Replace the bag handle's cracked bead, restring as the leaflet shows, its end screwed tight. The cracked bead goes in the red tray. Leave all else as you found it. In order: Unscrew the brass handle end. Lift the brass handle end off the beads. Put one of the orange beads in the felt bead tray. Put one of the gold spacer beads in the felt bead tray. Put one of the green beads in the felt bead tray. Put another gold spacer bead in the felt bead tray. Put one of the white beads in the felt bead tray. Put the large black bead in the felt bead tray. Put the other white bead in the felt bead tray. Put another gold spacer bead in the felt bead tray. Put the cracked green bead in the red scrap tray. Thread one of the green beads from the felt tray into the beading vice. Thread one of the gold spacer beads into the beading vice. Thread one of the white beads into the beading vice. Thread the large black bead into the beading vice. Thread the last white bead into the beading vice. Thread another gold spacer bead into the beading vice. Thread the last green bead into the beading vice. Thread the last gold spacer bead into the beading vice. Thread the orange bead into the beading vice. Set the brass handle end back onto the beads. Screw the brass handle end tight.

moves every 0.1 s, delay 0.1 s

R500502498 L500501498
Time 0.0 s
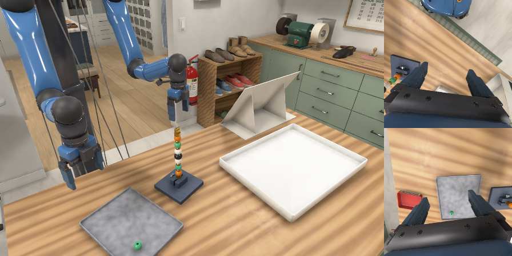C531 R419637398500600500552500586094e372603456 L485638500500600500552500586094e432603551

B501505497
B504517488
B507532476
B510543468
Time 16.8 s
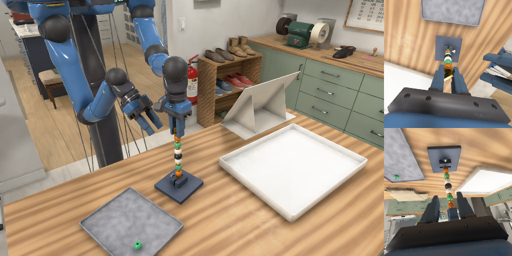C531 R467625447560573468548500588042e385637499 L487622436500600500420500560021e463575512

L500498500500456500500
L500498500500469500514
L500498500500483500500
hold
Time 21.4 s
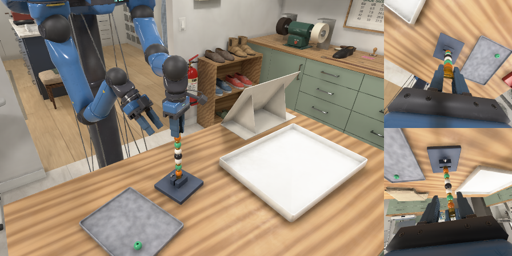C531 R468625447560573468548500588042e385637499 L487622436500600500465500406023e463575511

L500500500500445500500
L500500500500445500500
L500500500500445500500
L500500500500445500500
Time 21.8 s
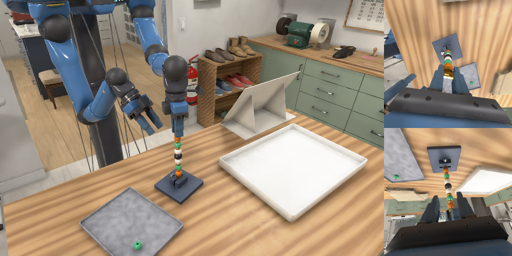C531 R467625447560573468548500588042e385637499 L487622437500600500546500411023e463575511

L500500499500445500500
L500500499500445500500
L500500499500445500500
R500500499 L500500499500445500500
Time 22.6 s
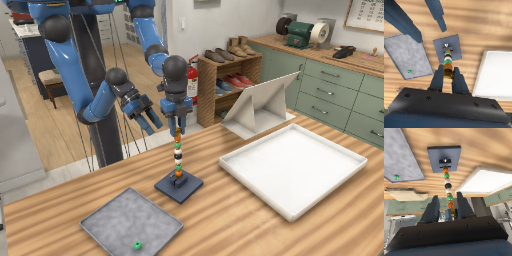C531 R467625447560573468548500588042e385637499 L487622437500600500583500556023e463575512

L501499499500445500500
L501499499500445500500
L501499500500445500500
L501499500500445500500
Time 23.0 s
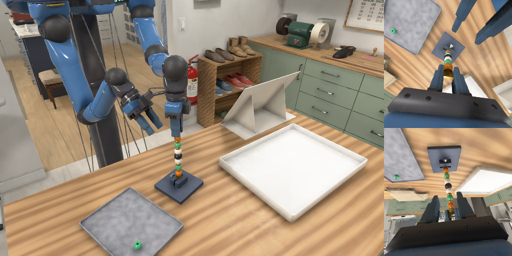C531 R467625447560573468548500588042e385637499 L487622437500600500513500599023e463575512

L501499500500445500500
L501499500500444500500
L501499500500445500500
L501499500500445500500
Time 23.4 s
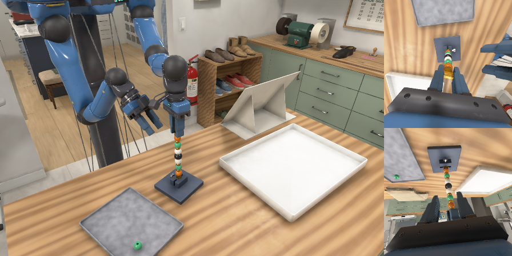C531 R467625447560573468548500588042e385637499 L487622436500600500434500575023e463576512

L501499500500447500500
L501499500500456500500
L500499500500469500512
L500499501500483500500
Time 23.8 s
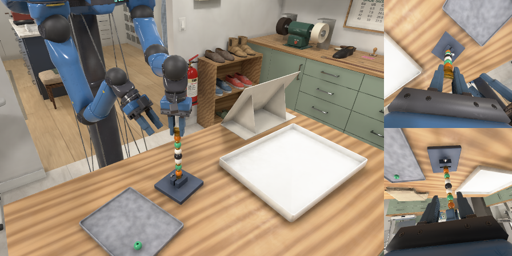C531 R467625447560573468548500588042e385637499 L487622436500600500401500513023e463575512

hold
hold
hold
L500500500
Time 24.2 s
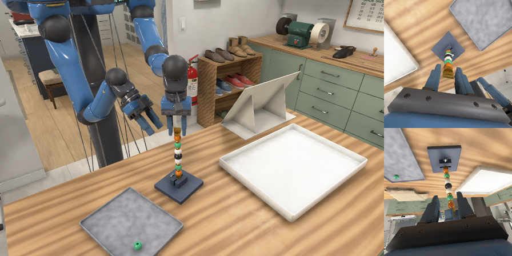C531 R468625447560573468548500588042e385637499 L487621436500600500400500504035e463576512

L500500500500502500500
L500500500500512500500
L500500500500524500500
L500500500500538500500
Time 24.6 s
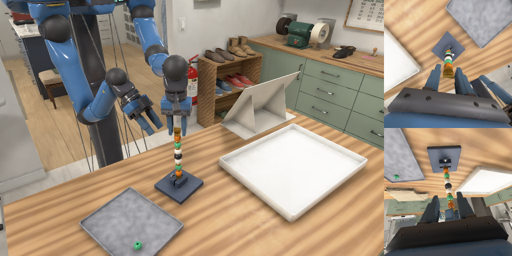C531 R468625447560573468548500588042e385637499 L487621436500600500401500517035e463576512

L499499500500549500500
L499499501500554500500
L500500501500555500500
L500500500500555500500
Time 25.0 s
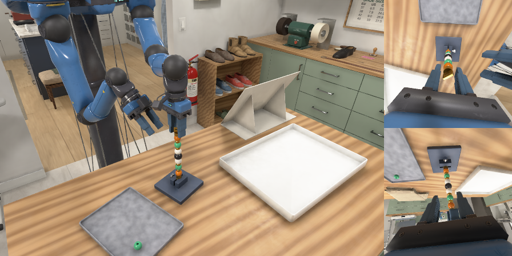C531 R467625447560573468548500588042e385637499 L487621437500600500439500579035e463576512

L500500500500555500500
L500500500500554500500
L500500500500554500500
L500499500500555500500
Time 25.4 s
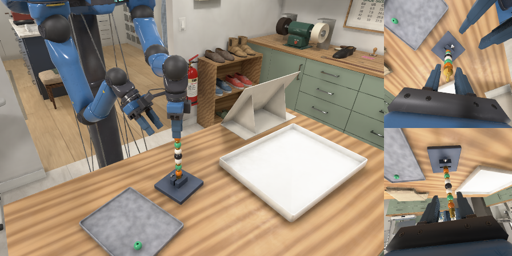C531 R467625447560573468548500588042e385637499 L487622436500600500518500598035e463576512

L500499501500555500500
L500500501500555500500
L500500500500555500500
L500500500500554500500
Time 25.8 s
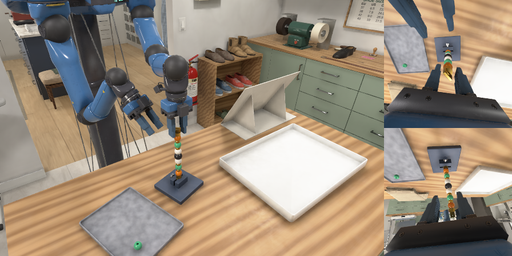C531 R467625447560573468548500588042e385637499 L487622436500600500586500552035e463576512

L499500500500554499500
L499500501500555499500
L500499500500555500500
L500499500500555500500
